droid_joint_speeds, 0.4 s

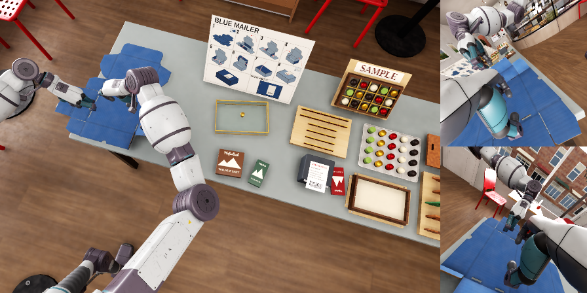R joints 71 19 -54 79 83 -71 -46, 734 90 941, -1 12 -99, 1 99 12, 30, tips 24 22 135, 25 90 135, 9 55 93. L joints 57 46 -43 80 103 -74 -76, 696 259 859, 1 -18 -98, -2 98 -18, 26, tips 24 -26 133, 25 -90 135, 9 -55 93. Torso joints 519. Base. Camera 377 -411 1936, 29 6 -96, 29 -96 2

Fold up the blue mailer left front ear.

[-0.03, -0.20, -0.16, -0.28, -0.14, 0.07, -0.12, 0.79, 0.000, 0.007, -0.002, 0.000, 0.000, 0.000, 0.000, 0.000, 0.000, -0.49, 0.22, 0.38, -0.12, 0.66, -0.14, -0.62, 0.78, 0.000, 0.000, 0.000, 0.000, 0.000, 0.000, 0.000, 0.000, 0.000, 0.002, 0.000, 0.000, 0.000]
